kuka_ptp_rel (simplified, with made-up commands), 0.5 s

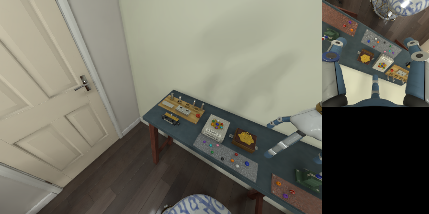R joints -5 -4 -5 93 0 90 -91, 397 -4 304, 0 0 -100, -1 100 0, 141, tips 0 -79 147, 68 39 147, -68 39 147. Torso joints 518. Base. Camera 5 202 647, 58 44 -69, 61 -79 0

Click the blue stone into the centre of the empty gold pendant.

PTP_REL {A1 0.34, A2 3.00, A3 -0.55, A4 3.71, A5 0.26, A6 -6.58, A7 -5.21}
GRIP(105.1)
SET_thumb({thumb_x 0.0, thumb_y 10.7, thumb_z 0.3})
SET_index({index_x -13.9, index_y -7.8, index_z 0.3})
SET_middle({middle_x 13.9, middle_y -7.9, middle_z 0.3})
